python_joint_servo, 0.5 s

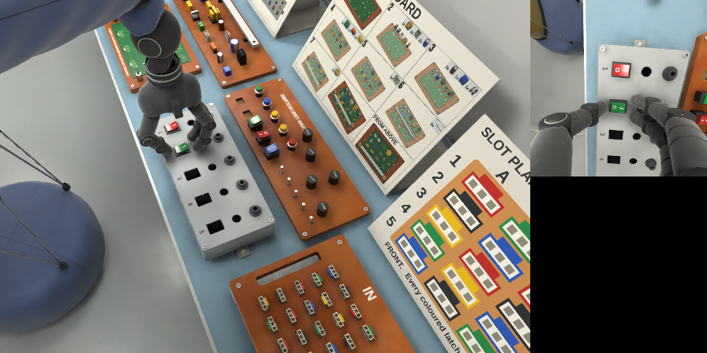R joints -22 120 17 128 -68 17 147, 542 -491 69, -2 -2 -100, 99 -11 -1, 37, tips 0 -31 177, 15 29 178, -15 29 178. Torso joints 565. Base. Camera 393 -1055 779, 30 48 -83, 85 -52 1
arm.servo_j([-0.388, 2.101, 0.301, 2.226, -1.184, 0.297, 2.572])
arm.gripper.move(0.037)
arm.move_thumb(0.000, -0.031, 0.177)
arm.move_index(0.015, 0.029, 0.178)
arm.move_middle(-0.015, 0.029, 0.178)
torso.move(0.565)
base.move(0.000, 0.000, 0.000)

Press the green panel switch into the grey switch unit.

arm.servo_j([-0.374, 2.105, 0.308, 2.199, -1.184, 0.323, 2.552])
arm.gripper.move(0.038)
arm.move_middle(-0.015, 0.030, 0.178)
